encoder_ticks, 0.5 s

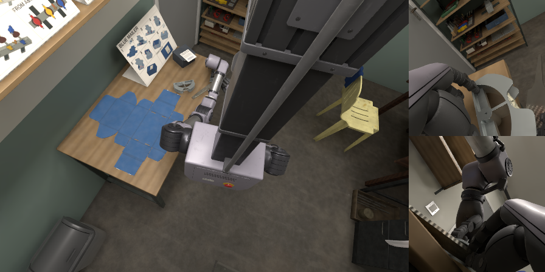R joints 38 -8 39 130 -66 -131, 655 75 837, 60 79 -6, -1 9 100, 0, tips 16 39 124, 21 53 125, 5 53 125, -11 54 121, -29 50 109. L joints 48 -16 65 -20 -77 13, 710 139 856, 2 0 -100, -99 -11 -2, 54, tips 16 -2 124, 25 -99 125, 5 -43 74, -11 -40 66, -27 -37 60. Torso joints 317. Base. Camera -300 98 1940, 43 -1 -90, 20 -97 10
2475,1960,2494,3524,1299,563,0,16,39,124,21,53,125,5,53,125,-11,54,121,-29,50,109,2594,1860,2791,1816,1171,2198,54,16,-2,124,25,-99,125,5,-43,74,-11,-40,66,-27,-37,60,317,0,0,2048

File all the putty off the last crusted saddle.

2459,1953,2524,3514,1312,573,0,22,73,105,19,31,114,5,42,118,-12,52,120,-29,50,109,2576,1856,2801,1808,1182,2197,80,16,17,120,26,-113,121,5,-43,74,-11,-40,66,-27,-38,59,317,0,0,2048
